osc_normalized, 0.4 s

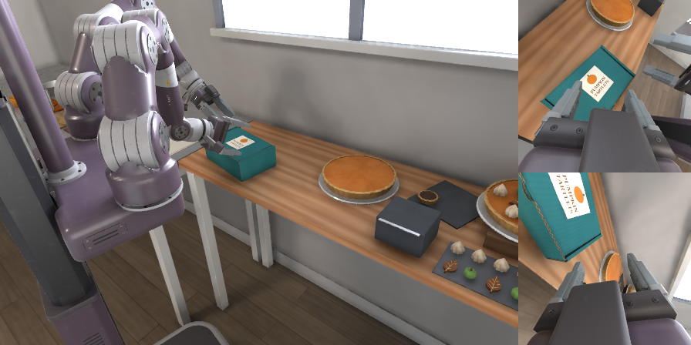R 435 80 163, 87 0 -49, 49 -1 87, 80. L 473 241 171, 28 -67 -69, -85 -51 15, 80. Base. Camera -82 -809 675, 46 71 -53, 81 -58 -9

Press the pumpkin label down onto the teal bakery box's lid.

[-0.003, -0.118, 0.080, 0.000, 0.000, 0.000, -0.71, -0.002, 0.118, 0.077, 0.000, 0.000, 0.000, -0.70, 0.000, 0.000, 0.000]
